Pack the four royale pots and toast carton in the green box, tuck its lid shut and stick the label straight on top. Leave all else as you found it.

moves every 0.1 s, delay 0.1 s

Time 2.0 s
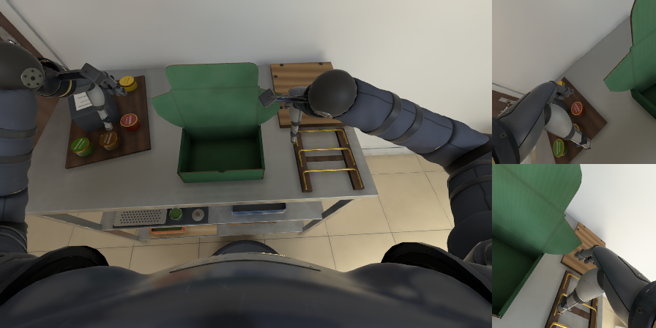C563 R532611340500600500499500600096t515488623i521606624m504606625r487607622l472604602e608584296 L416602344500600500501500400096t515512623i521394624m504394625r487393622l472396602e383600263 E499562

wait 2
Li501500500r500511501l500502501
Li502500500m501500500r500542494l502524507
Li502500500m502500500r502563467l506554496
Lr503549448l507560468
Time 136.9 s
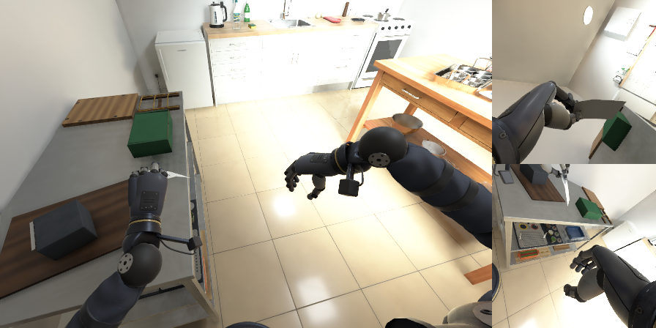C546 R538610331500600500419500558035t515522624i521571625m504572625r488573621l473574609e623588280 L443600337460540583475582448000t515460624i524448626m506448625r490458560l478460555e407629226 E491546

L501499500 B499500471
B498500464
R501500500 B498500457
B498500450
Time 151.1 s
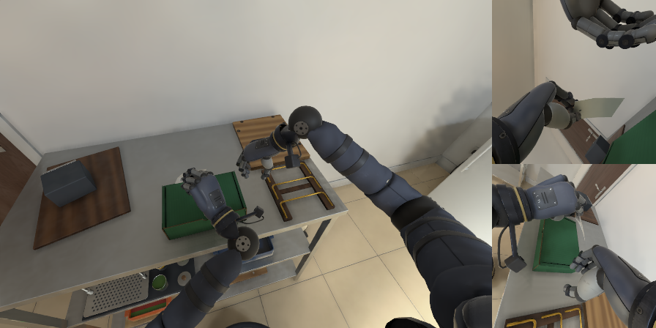C546 R506616351500600505401499517035t515522624i521571625m504572625r488573621l473574609e590598307 L464609339420529552505590458000t515460624i524447626m507448625r490458560l478460554e448635247 E491546

R467506521503487500500 L510518500508492501500e507492521
R469506520503488500500 L503516498506497501500e496496513
R474505515502490500500 L499510498503500501500e494499506
R482502510501492500500 L499503499t500495498m499503498e497499502
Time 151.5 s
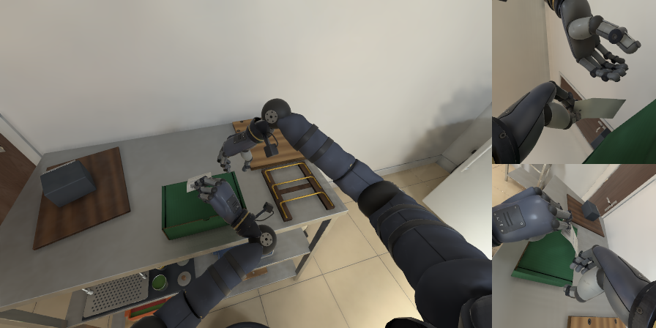C546 R492619361499600508400500497035t515522624i521571625m504572625r488573621l473574609e574596314 L469616339413522543508595470000t515460624i524447626m507449625r490458559l478460554e452632256 E491546

R492501505 Lt500496499
Lr500500501l501500501
Lm500502499
R500500500
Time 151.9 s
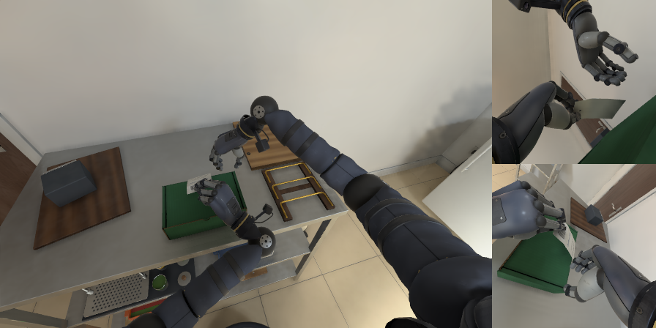C546 R487620364499600508401500490035t515522624i521571625m504572625r488573621l473574609e568594317 L469617339413521544508595470000t515460624i524447626m506449624r490458559l478460554e452632257 E491546

R498500500t500503500i500498500m500497500r500497500l500497500 L500501500
R492500498t500506499m500499500 L500503499
R486500495499500500500t500502500m500498500l500498500 L500505499500500501500e496499504
R478500493498500500500t500505499i500498500 L499509499499500502500e493499506
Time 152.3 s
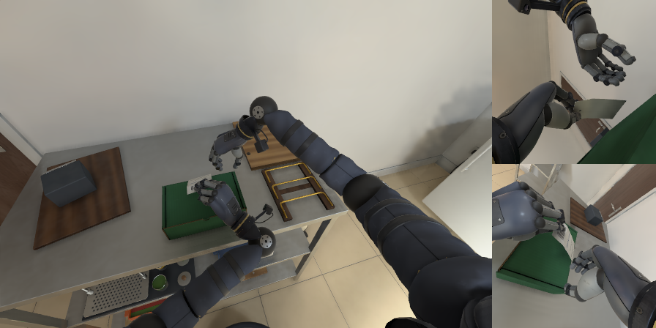C546 R486620363499600508401500490031t515524624i521570625m504570625r488570621l473572609e567595317 L469618339413521544508595470000t515460624i524447626m506448625r490458560l479460555e452632257 E491546

R471500491497500500500t500499500i500499500 L499511498499500502500e494499504
R469501490497500500500 L499511497498500501500e496500502
R471502490498500500500i500501500 L500511495496500500500e497500500
R478505491 L502511495495500499500e498500500
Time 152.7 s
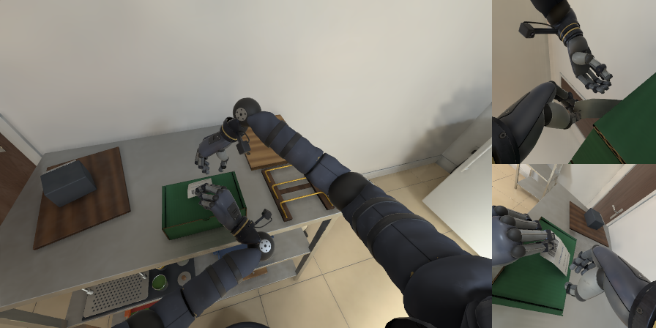C546 R474620360499600504401499490028t515526624i521569625m504569625r488570621l473572609e559594318 L469622338412520544506595468000t515460625i524447626m506448625r490458560l479460555e449632258 E491546

R484508492 L502510495495500498500e498500500
R490508493499500500500 L501508497495499499500e498500502
R494506495 L501506498496499499500e498499503
R496503498
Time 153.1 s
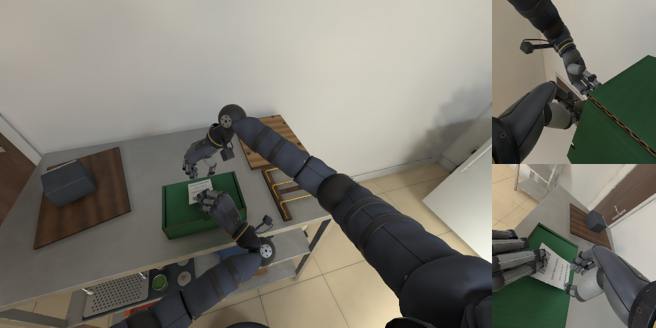C546 R466623356499600503401500490029t515525624i521569625m504569625r488570621l473572609e553595318 L469627336412524542507592461000t515460625i524447626m506448625r490458560l479460555e448632259 E491546

hold
hold
hold
R499504498 L500500500
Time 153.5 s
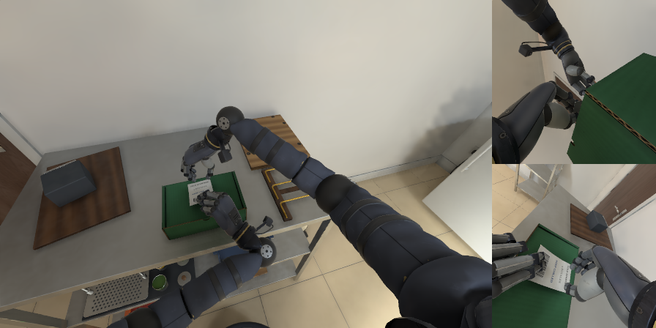C546 R465624356499600502401499490029t515525624i521569625m504569625r488570621l473572609e552595317 L469628336412526541508591460000t515460625i524447626m506448625r490458560l479460555e448631259 E491546

R498508496 L500501500500501500500e496498504
R496513494
R494516493 L499501499
R495514495 L499502499500501500500
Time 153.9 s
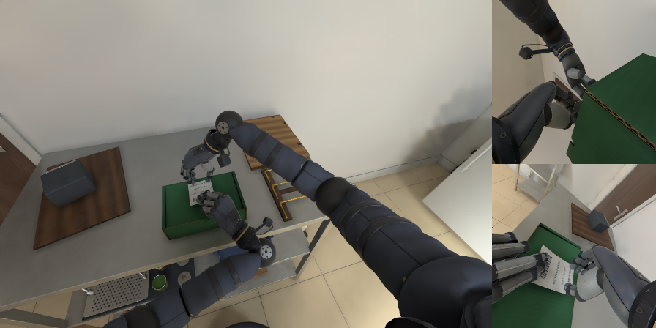C546 R464627354499600503401500490029t515525624i521569625m504569625r488570621l473572609e552597316 L469628336413526542508591460000t515460624i524447626m506448625r490458560l479460555e447631260 E491546

R499511498 L500502499
R500510499 L500502499
R500508500 Le502503495
R500508500
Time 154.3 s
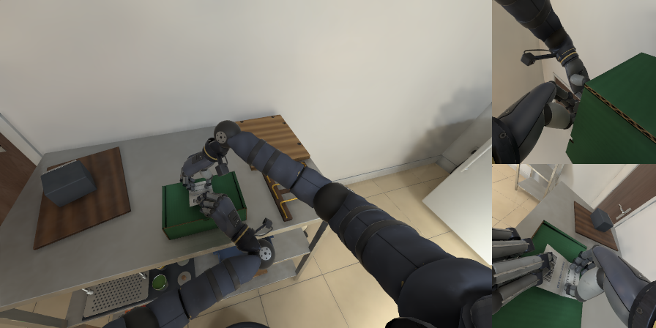C546 R463632353499600503401499490030t515525624i521569625m504569625r488570621l473572609e552600315 L469629335413526542507591460000t515460625i524447626m506448625r490458560l479460555e446631260 E491546

R501509500
R501510501t500500501
Lt499494498
Rt500504500i500498500m500499500 Lt499495498
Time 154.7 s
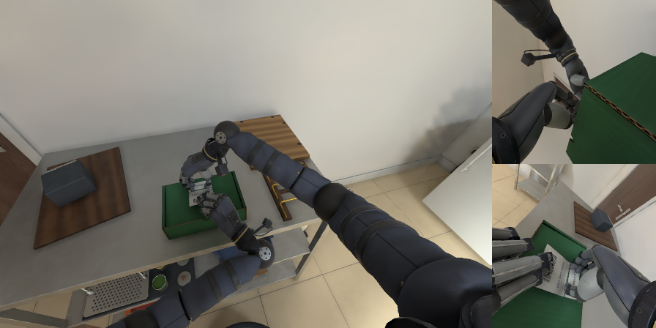C546 R463632353499600503401499490030t515524624i521569625m504569625r488570621l473572609e551600315 L469629336413525542507591460000t516460625i524447626m506448625r490458560l479460555e446632259 E491546

Rt500507499i500496500m500498500 Lt499494498
Rt500506499i500497500m500499500 Lt499496499
R501510500500500500500t500505499 Lt500499500i500501500m500501500
Rt500503500i500498500 Lt500501500i500499500m500499500
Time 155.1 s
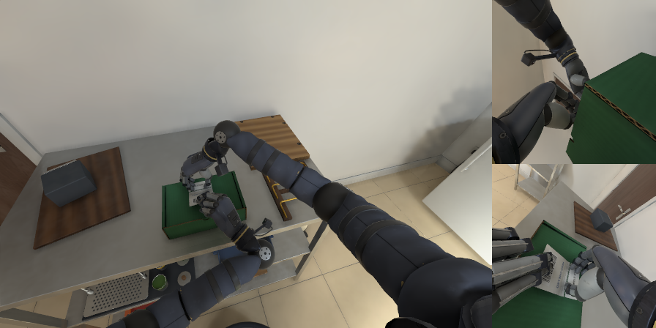C546 R463632353499600503401499490028t515525624i521569625m504568625r488570621l473572609e551600315 L469629336413525542507591460000t515460625i524447626m506448625r490458560l479460555e446632259 E491546

Rt500502500i500499500m500501500 Lt500502500i500498500m500498500
R501510501t500501500 Lt500503500i500496500m500496500
Lt500504500i500495500m500495500
Lt499513499i500488500m500488500r500500502l500500502
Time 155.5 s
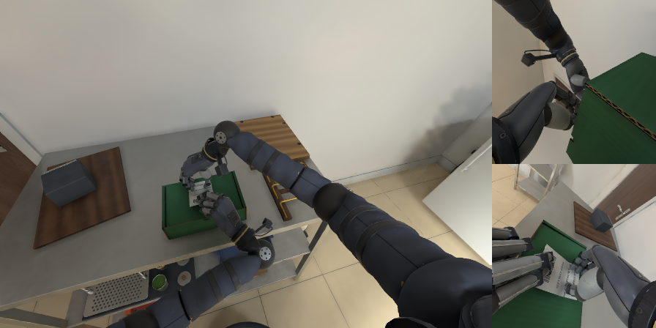C546 R463632353499600503401499490028t515525624i521568625m504568625r488570621l473572609e551600315 L469629335413525542507591460004t516463625i524444626m506445625r490458560l479460555e446632259 E491546

Lt499517499i500487500m500487500l500501503
Rt500501500 Lt498515499r500500502l500501504
Ri500501500 Lt498511499r500500502
Lt497510499r500500502
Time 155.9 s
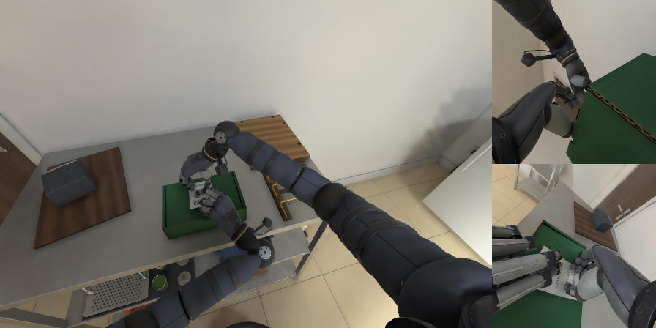C546 R463632353499600503401499490028t515525624i521568625m504569625r488570621l473572609e551600315 L469628336413526543508591460028t516475624i524431626m506432625r490458563l478461558e446632259 E491546

Rt500501500 Lr500500502
hold
Rt500501500i500499500 L501505497t497509501r500501501
Rt500502500 L502505494r500501501
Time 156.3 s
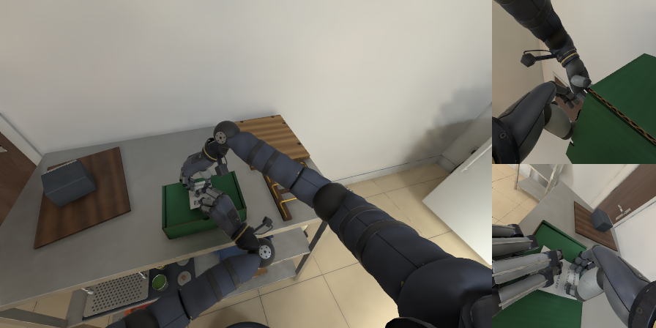C546 R463632353499600503401499490028t515525624i521569625m504569625r488570621l473572609e551600315 L469628336413526542508591460030t515476623i524431626m506431625r490459565l478461559e446632259 E491546

L503504491
Rt500503500 L504504488
L505504486
L505503485t492510500e503505485
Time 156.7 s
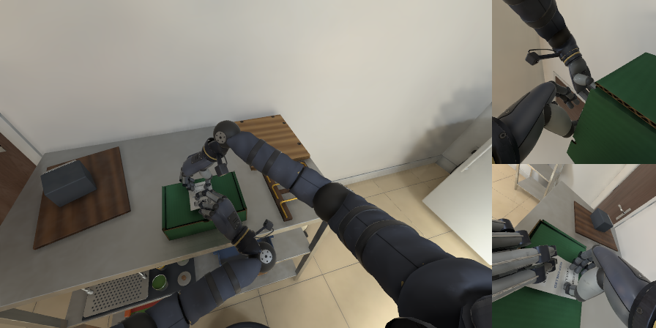C546 R463632353499600503401499490027t518525624i521567625m504568625r488570621l473572609e551600315 L469628333413526543508591460029t519475624i524431626m506431625r490460566l478461559e446632257 E491546

Rt497502500 L502498483497501500500t491510500e502507478
Rt496500500 L497493482496501499500t490510500e498508474
Rt496498500 L488484486494502498500t494506500e492507474
Ri500502500 L479477491492503497500t502501500i499494500m500493501e484505479
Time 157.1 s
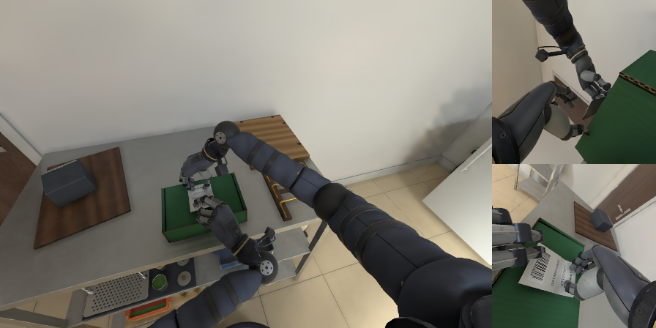C546 R463632353499600503401499490024t518529624i521567625m504568625r488570621l473572609e551600315 L469625326414530542509589456038t511484624i524431626m506431625r490460566l478461559e446635250 E491546

L469478494492504497500t504507500i499486500m500485501e473502484
Ri500502501 L461482497492505498500i500487500m500486500e463500487
Rt497500501i500500501 L455486502492507498500t502505500
Rt498502500 L451490505492508499500
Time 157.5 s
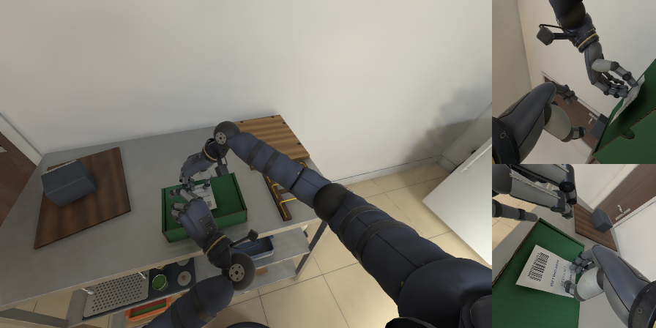C546 R463632353498600503401499490024t518528623i521567625m504568625r488570621l473572609e551600315 L454616323419539544510583444058t514490624i524417626m506417625r490460566l478461559e435636242 E491546

Rt498501500 L449491506493508500500
Rt497500500 L451491506494508499500e447483487
Rt497499500i500501500 L460493505495507499500e455483490
Ri500502500 L472496504496505500500e468486492
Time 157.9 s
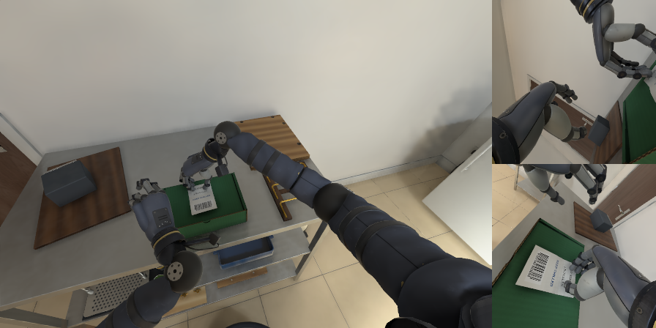C546 R463632353498600503401499490024t518528624i521566625m504568625r488570621l473572609e551600315 L433612326425545549503576435060t515491624i524416626m506415625r490460566l478461559e413631236 E491546

Rt497499500 L486498503
Rt497498501 L496500502
Rt497500501
Rt498501500i500501500
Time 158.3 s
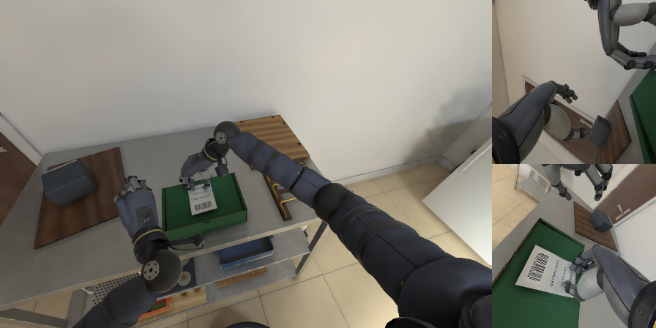C546 R463632353499600503401499490025t518528623i521567624m504569625r488570621l473572609e551600315 L428611326427546550501574433060t515491624i524416626m506415625r490460566l478461559e404627234 E491546

hold
Rt497499500
Ri500501501 L499501503
Rt498501500i500500501 L499502504
hold
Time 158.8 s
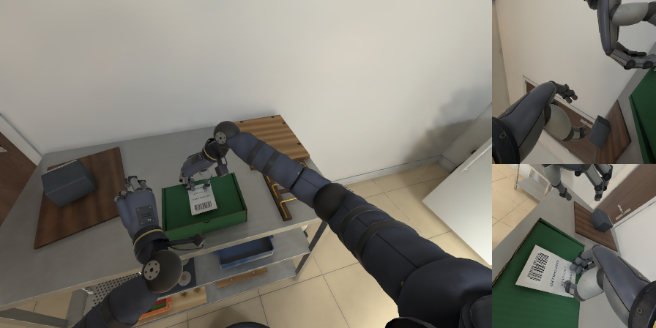C546 R463632353499600503401499490024t518528623i521567624m504568625r488570621l473572609e551600315 L428611326427546550501575433060t515491624i524416626m506415625r490460566l478461559e404627234 E491546

hold
Rt497500500i500501500
Rt497499500
R501507501t497498501i500502501
R501500501t498499501
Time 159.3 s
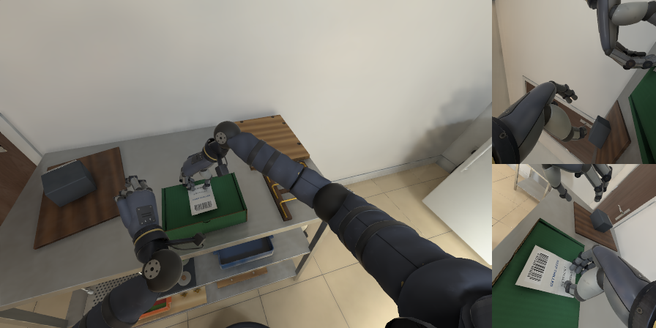C546 R463632353498600503401499490024t518528623i521566624m504568625r488570621l473572609e551600315 L428611326427546550501575433060t515491624i524416626m506415625r490460566l478461559e404628234 E491546

R502495497t498500500i500501500
R504493485500499500500t499500500
R505497479t499497500i500502500m500501500
R503507486500499500500
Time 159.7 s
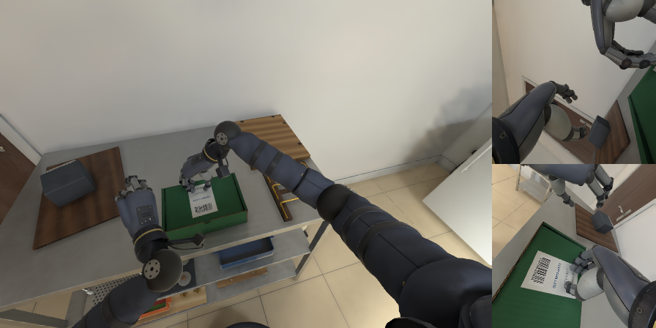C546 R464630348499600503401499489026t516527624i520567625m504569625r488570621l473572609e554600314 L428612326427546550501574433060t515491624i524416626m506415625r490460566l478461559e405627233 E491546

R501510496
hold
hold
R500501501
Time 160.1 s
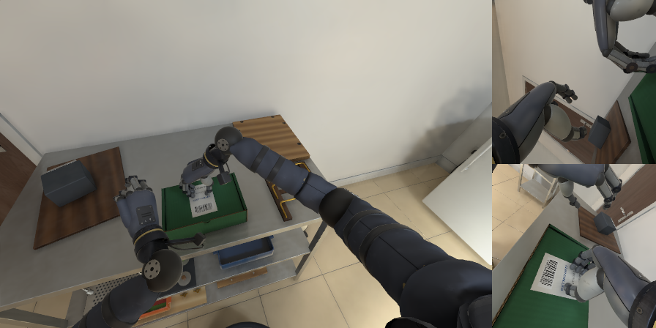C546 R464632346499600503401499488030t515524624i521569625m504569625r488570621l473572609e555602313 L428611326427546550501574433060t515491624i524416626m506415625r490460566l478461559e405627234 E491546

Rt499500501i501501501
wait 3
R500505501i500501500
R500506501
R500501501
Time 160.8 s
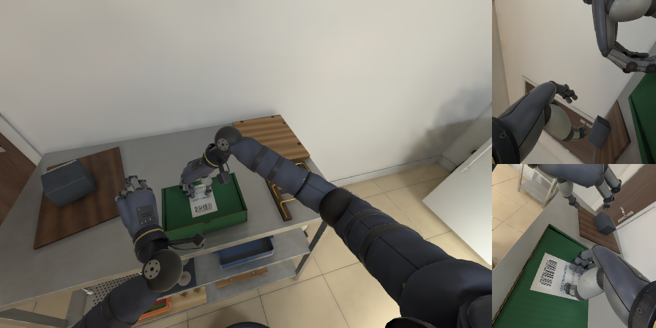C546 R464632346499600503401499488030t515524625i521569626m504569625r488570621l473572609e555602313 L428611326427546550501574433060t515491624i524416626m506415625r490460566l478461559e404627234 E491546

R501495499
R504494489
R507498480 L500499500
R505507483
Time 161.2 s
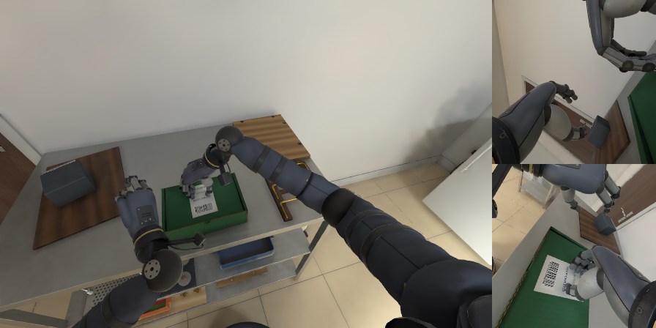C546 R466631343499600503401500489030t515524625i521570626m504569625r488570621l473572609e557603312 L428612326427546550501574433060t515491624i524416626m506415625r490460566l478461559e405627233 E491546

R502512494
R500509500
R500507501
R500501501t501500499
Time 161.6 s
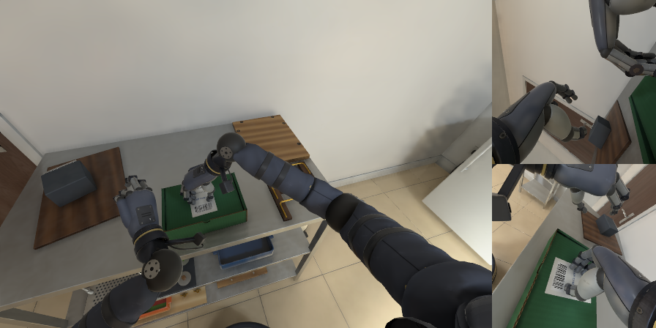C546 R466633341499600503401499489030t514524625i521570626m504569625r488570621l473572609e559605312 L428611326427546550501575433060t515491624i524416626m506415625r490460566l478461559e404628234 E491546

R501495499i499500499
R504494489
R507498479
R505507484
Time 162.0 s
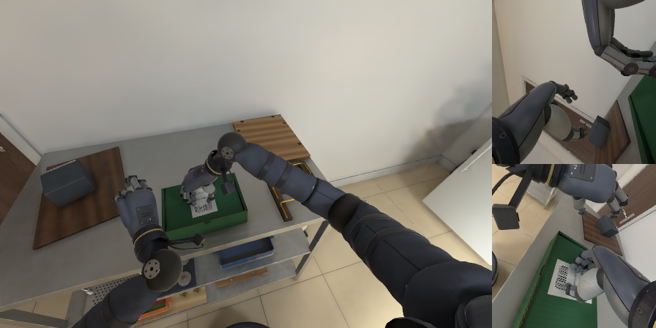C546 R468631336499600503401500488030t515524624i521569625m504569625r488570621l473572609e560605311 L428612326427546550501574433060t515491624i524416626m506415625r490460566l478461559e405627233 E491546

R502512495t500500501i501500501
R500509500
hold
R500508501
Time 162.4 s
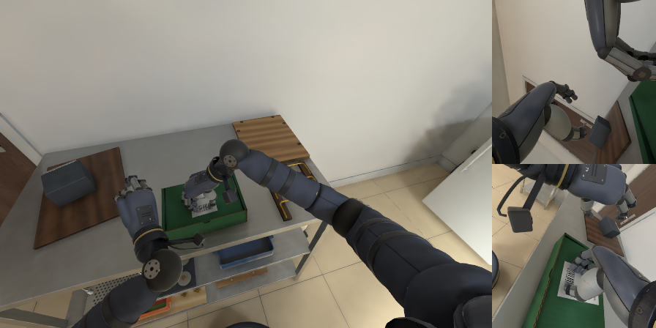C546 R468633334499600503401499489030t515524624i521569625m504569625r488570621l473572609e562607310 L428611326427546550501574433060t515491624i524416626m506415625r490460566l478461559e404627234 E491546

hold
Rt499501500
Ri500501500
R500507500
R500500500
R501490501499500500500t499496500i500506500m500504500r500505500l500505500
R504474503499500500500t499486500i500514500m500513500r500513500l500513500
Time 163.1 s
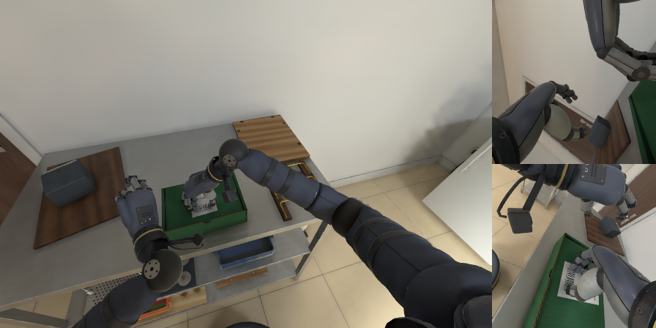C546 R468633334500600503401500489030t515524624i521569625m504569625r488570621l473572609e562607310 L428611326427546550501574433060t515491624i524416626m506415625r490460566l478461559e404627234 E491546

R510464504t500480500i500519500m500518501r500515501l500516500
R524468509502501500500m500515500r500514500
R538476515504503500500t501492500i500506500
R546481518505503500500l500503499
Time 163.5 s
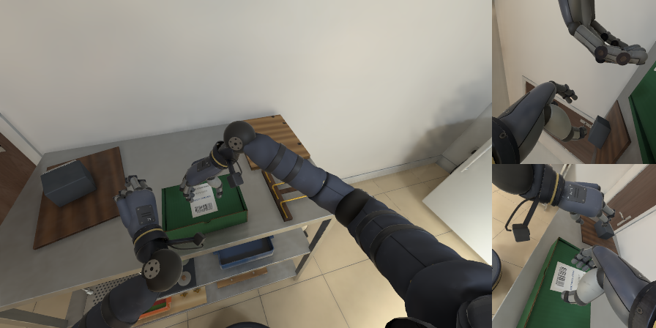C546 R474620336500600504401500489066t515506625i521588626m504587626r488586622l472589609e566602313 L428611326427546550501574433060t515491624i524416626m506415625r490460566l478461559e405627234 E491546

R547483519506503500500
R546483518506503500500
R544484517506503500500
R536487514504502500500
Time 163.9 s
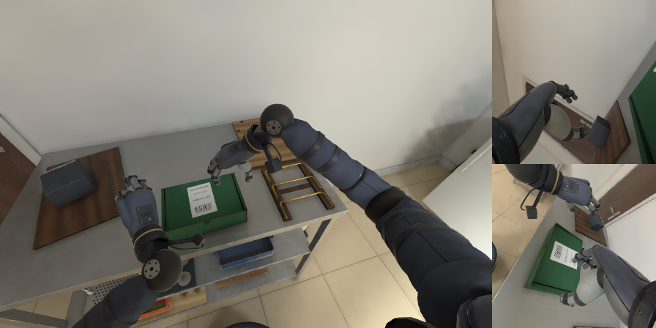C546 R494612345499599513400500494071t515504625i521589626m504590625r488589622l472592608e581598311 L428611326427546550501574433060t515491624i524416626m506415625r490460566l478461559e404627233 E491546

R526491510503502500500
R513495506
R503499502
hold
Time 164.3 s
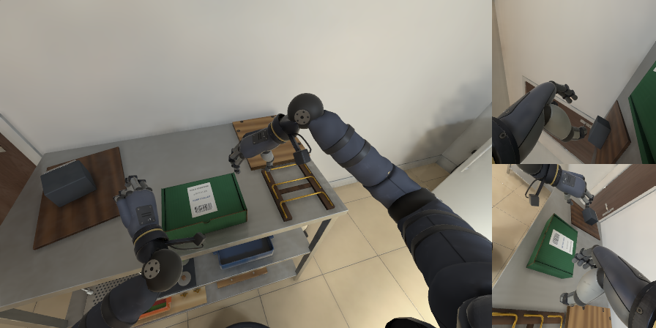C546 R506607349499598518400500497071t515504625i521589626m504590625r488589622l472592608e590595308 L428611326427546550501574433060t515491624i524416626m506415625r490460566l478461559e404627233 E491546

hold
hold
hold
hold
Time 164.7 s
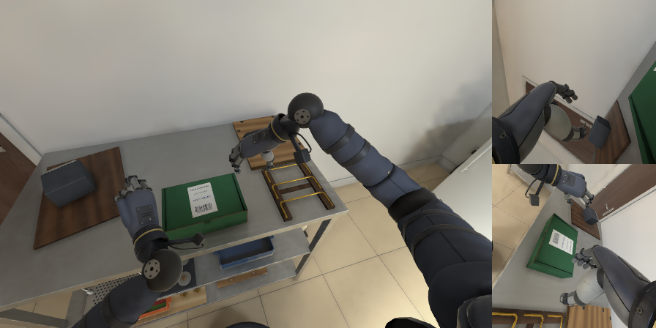C546 R506607350500598518400500497071t515504625i521589626m504590625r488589622l472592608e591595309 L428611326427546550501574433060t515491624i524416626m506415625r490460566l478461559e405627233 E491546

hold
hold
hold
hold
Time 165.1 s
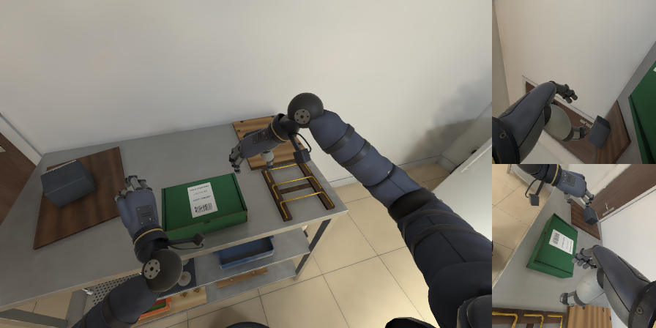C546 R506607350500598517400500497071t515504625i521589626m504590625r488589622l472592608e590595309 L428611326427546550501574433060t515491624i524416626m506415625r490460566l478461559e405627233 E491546

hold
hold
hold
hold
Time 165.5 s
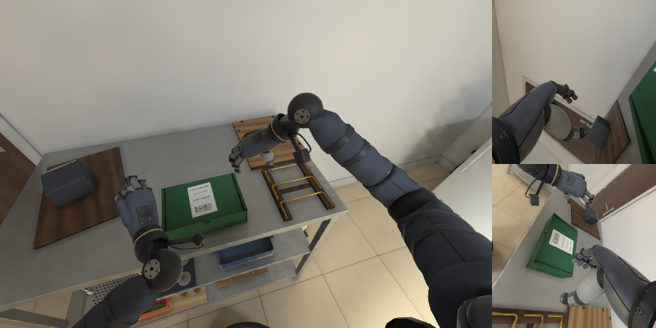C546 R506607350500598517400500497071t515504625i521589626m504590625r488589622l472592608e590595309 L428611326427546550501574433060t515491624i524416626m506415625r490460566l478461559e405627233 E491546

done
